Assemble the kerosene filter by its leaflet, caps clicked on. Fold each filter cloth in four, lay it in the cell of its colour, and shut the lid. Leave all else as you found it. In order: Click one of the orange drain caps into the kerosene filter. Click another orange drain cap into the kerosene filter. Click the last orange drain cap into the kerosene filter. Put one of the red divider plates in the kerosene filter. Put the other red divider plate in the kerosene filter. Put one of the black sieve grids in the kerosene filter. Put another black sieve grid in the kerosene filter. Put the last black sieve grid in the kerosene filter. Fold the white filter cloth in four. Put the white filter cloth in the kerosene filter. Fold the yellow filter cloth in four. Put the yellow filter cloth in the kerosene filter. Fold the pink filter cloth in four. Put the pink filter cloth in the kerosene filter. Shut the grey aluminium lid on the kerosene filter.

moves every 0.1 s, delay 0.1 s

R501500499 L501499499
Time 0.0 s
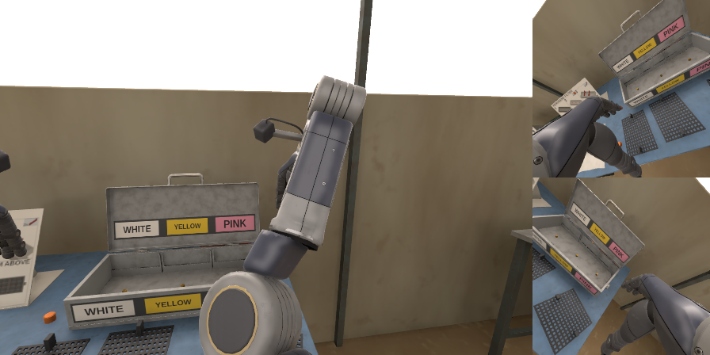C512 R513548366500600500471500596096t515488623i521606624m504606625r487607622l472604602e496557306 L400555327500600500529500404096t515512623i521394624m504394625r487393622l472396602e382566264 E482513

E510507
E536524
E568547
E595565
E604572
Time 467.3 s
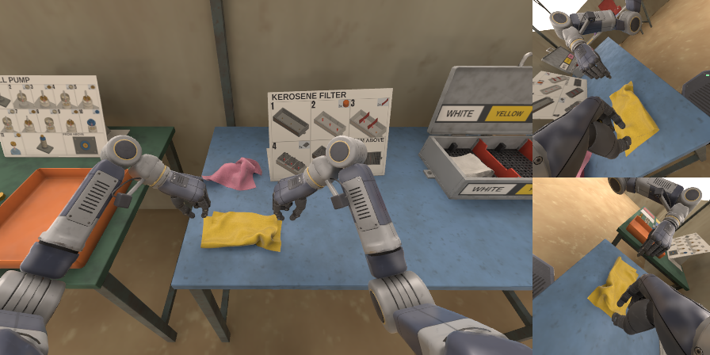C545 R514634340501600500400501502003t515534625i516560626m507544574r490541566l478539560e562623283 L454635343506600500400506502005t516468624i516439626m506457575r490460566l479461560e399607280 E500545

R492512484t501508497i501492497m500500499r500500499l500500499 L506513486500500503500t500496500e499506492
R492513485t500502500i500498500m499500500r500499500 L506514487500500503500i500502500
R493513486t500507498i501493498m500500499r500500499 L505515487t501494498i501507498m500500499r500500499l500500499
R494515488t501514495i502487495m500500497r500500497l501500497 L504515488500500501500t500498500i500501500m499500500r500500501l501500500
R494516490501500501500t502521491i504480491 L503515488500500501500t500496499i501505499m500500499r500500499
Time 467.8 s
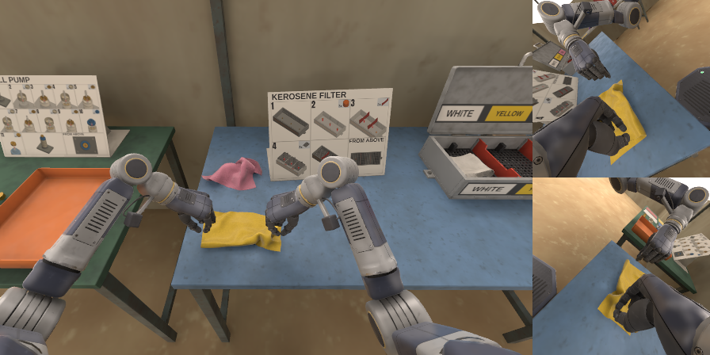C545 R509642333501600500400501502000t515541623i517553624m506544573r490540565l478539559e560628276 L456643337501600500400501502000t516462624i516446625m506457574r490460565l479461559e399612274 E500545

R495517492t502515494i503486494m500500497r500500497l501501497 L502516488t501492497i502509496m500500497r500500497l500500498
R496517494t501505498i501495498m500500497r500500497l501501498 L502515489t500501500i500498500m500500501r499500500l499500500
R498515495t500496501i499504501m500500503r500500503l500500503 L502513491t499502501m500500501r500500501l500500501
R498512497t500498500i498502500m500500502r500500502l500499502 L501510493
R499509498i499501500m500500501r500501500l500500501 L500507495t500501501
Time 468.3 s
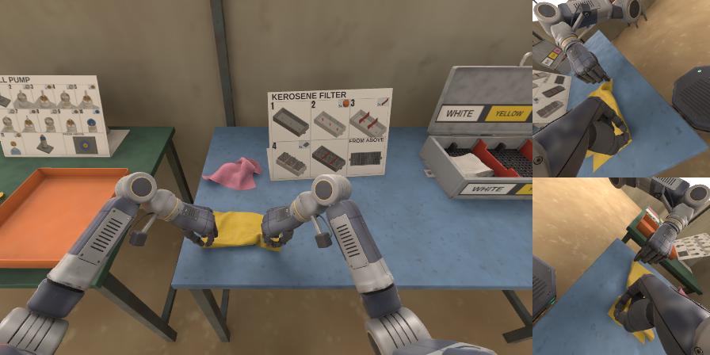C545 R507651330500600500400500502000t515540623i517554624m507544571r490540564l479539557e559632269 L457651331500600500400500502000t515462624i517445625m506457574r490460565l479461559e401617268 E500545

R500505499t501506498i501494498m500500498l500501498 L501504496
Rt501513495i502487495m500500497r500500497l500500498
Rt503521491i504480491m500500497r500500497l500500498
Ri503482491m500500497l501501498
Rt502518493i503483492m500500497r500500497l501501498
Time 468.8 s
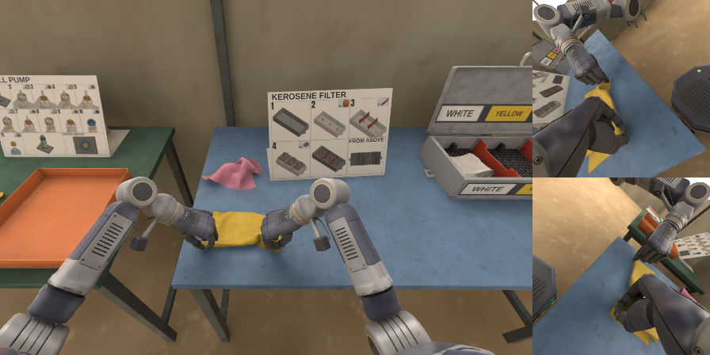C545 R506653330500600500400500502000t515542622i517552624m507544569r490541561l479540556e559632268 L457652330500600500400500502000t515462625i516444625m506457574r490460566l479461560e401619266 E500545

Rt502514495i502486494m500500497r500501497l500501498 L500500499
R501499498t502512496i501488495m500500497l500500498
R502500498t500495502i499504502m500501505r500499505l500500504
R503500498m500500508l501498506 L500499498
R504500498l500499505 L499499498
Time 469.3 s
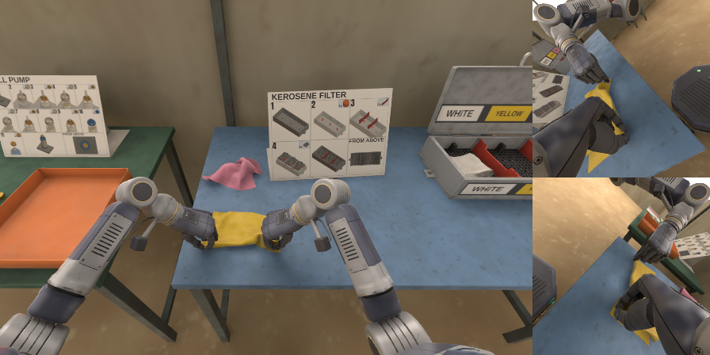C545 R507653329500600500400500502000t514541624i516554625m507544568r490540561l479540555e559632267 L457653330500600500400500502000t515462625i516444625m506457574r490460566l479461560e401619266 E500545

Ri500501500m500500504r500500502l500499503
Rt501499500r500500502
Rt501499500
Rr500500502
L501498499
L501496500
L501493501
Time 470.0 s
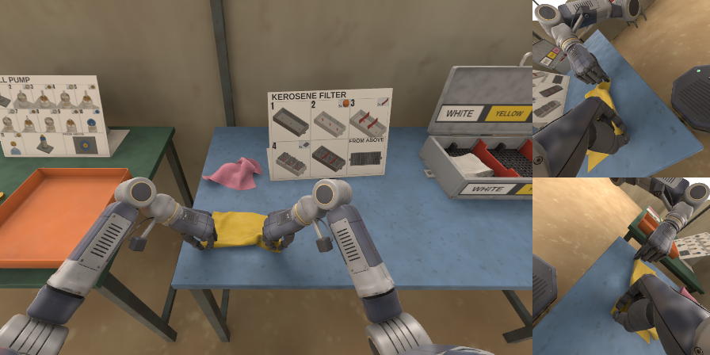C545 R508653329500600500400500502000t515538624i516556626m507544574r490540566l479539560e559633267 L457652330500600500400500502000t515462625i516444625m506457574r490460566l479461560e401619266 E500545

R500499500 L501492502
L501492504
R499500500 L502493506
L501497507
L501502506
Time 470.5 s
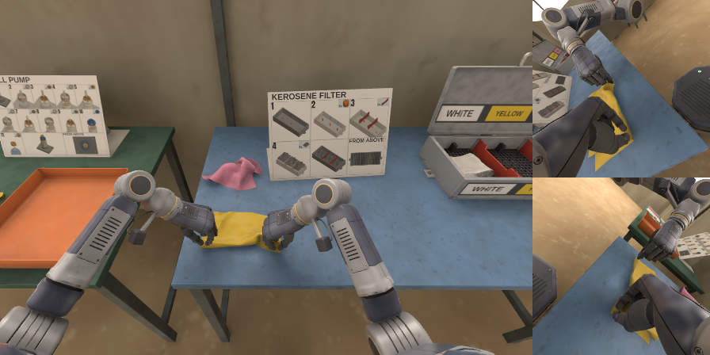C545 R507653329500600500400500502000t515538624i516556625m507544574r490540566l479539560e559632267 L457649332500600500400500502000t515462625i516444625m506457574r490460566l479461560e401617269 E500545

R500500499 L501505503
L500507501
R500501499 L500508499
Ri500501500 L501507497
L501504497
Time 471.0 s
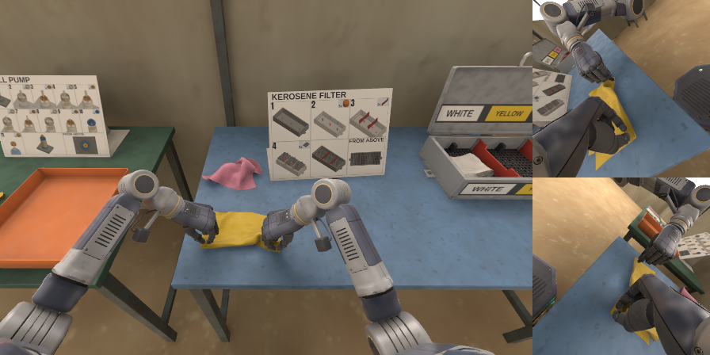C545 R507653329500600501400500502000t515538624i516555625m507544574r490540566l479539560e559632267 L457652334500600500400500502000t515462625i516444625m506457574r490460566l479461560e402617270 E500545

L500502499
Rt499500500
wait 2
R501501499i499502501 Li499500501
R502501499 L500501498
R503501499 Lt500501500
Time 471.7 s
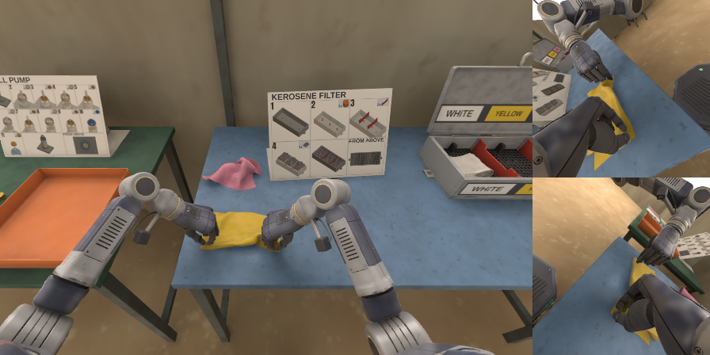C545 R507653330500600501400500502000t515538624i516556625m507544574r490540566l479539560e559632268 L457653334500600500400500502000t515462624i516444625m506457574r490460566l479461560e402617270 E500545

R504501498t500499500 L500502497
R505501497 L499502496i500499500
R506501497 L499502495
R507501497 L499502495
R507501497i500499499 L499502495
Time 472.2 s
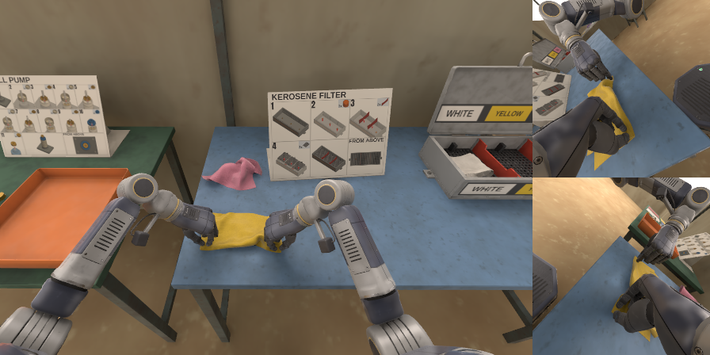C545 R509653329500600501400500502000t514538624i516558626m507544574r490540566l479539560e559633266 L457653333501600501400501501000t515462624i516445626m506457574r490460566l479461560e402618268 E500545

R507501497i500498499 L498502495i499499499
R507501497i500498499 L498502496
R506501498 L499501496
R505501498 L499501497i500499500
Ri500498500 L499501497t501498499i500502499
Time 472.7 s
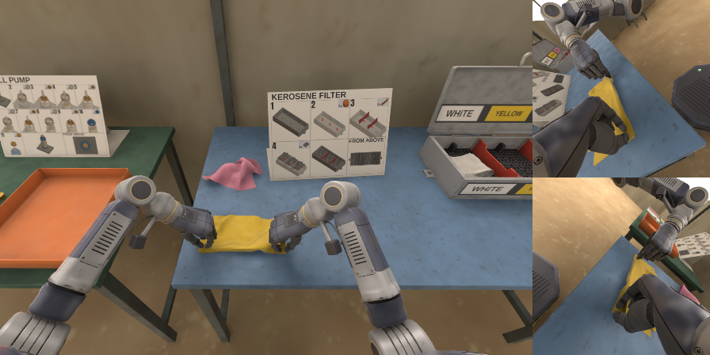C545 R512653328500600501400500502000t514538624i516557625m507544574r490540566l479539560e559633265 L456653332500600500400500502000t514462624i516444625m506457574r490460566l479461560e401619267 E500545

R503501499 Lt501493498i501507498m500500498r500500498l500500498
R502501499 Lt502488496i502512496m500500497r500500497
Lt502484494i502515494m500500497l501500497
Lt502487495i502512495m500500497r500500497
Lt502490496i502509496m500500497r500500497l501499497
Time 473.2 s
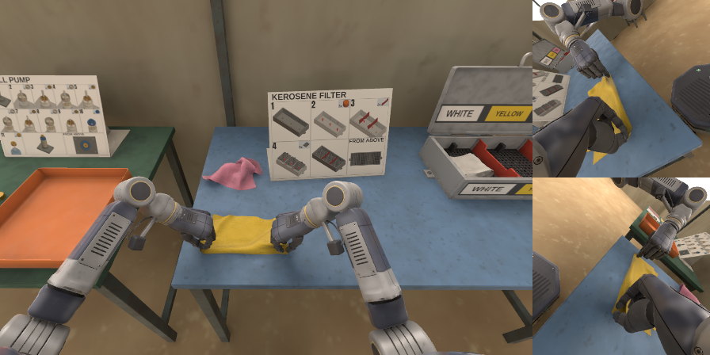C545 R513653328500600501400500502000t514538624i516556626m507544574r490540566l479539560e560634264 L456653331500600500400500502000t514457623i517448624m506457571r490460563l479461557e402619266 E500545

Rt500496500i499503499 Lt502491497i501508497l500500498
R501499499t501487500i499513499 L501498500t501499499i500501499m500501500r499500500l501500500
R501497499t501483500i499522498 L500496500t501513501i499488501m500500502r500500502l500500502
R501493499t500486500i499520499 L500491499t501522501i499479501m500500505l500500503
R501488499i500508500 L500486499t500521501i498480501r500500502l500500504
